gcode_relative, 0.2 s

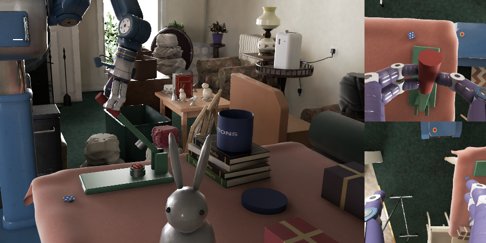R 548 -225 502, 0 0 -100, 0 100 0, 126, tips 0 -75 146, 12 74 147, -12 74 147. L 623 246 238, 0 -36 -93, -100 0 0, 20, tips 0 22 129, 12 -15 131, -12 -16 131. Camera 1815 -27 572, -88 37 -29, 39 92 1

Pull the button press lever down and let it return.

T2 G91 G1 X-0.7 Y19.3 Z15.9 A-5.4 B0.1 C0.3 S5.5
